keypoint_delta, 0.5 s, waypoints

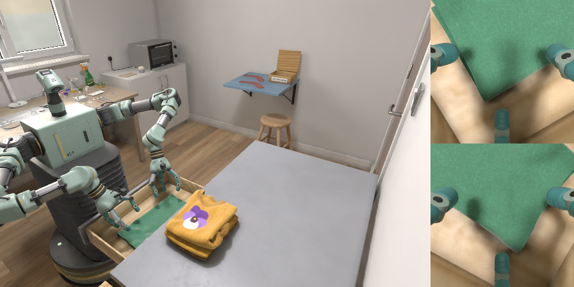R -361 745 709, 51 86 -5, -51 26 -82, 93, tips 0 -54 147, 47 27 147, -48 27 147. L -237 744 880, 22 86 -47, -61 -26 -75, 93, tips 0 54 147, 47 -27 147, -47 -28 147. Base. Camera 1483, -1 50 87, 100 2 0

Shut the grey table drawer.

R483412506500501505494503498t500499500i500500500m499500500 L488412515496502498501503506t500500500i501500500m500500500 B500500500
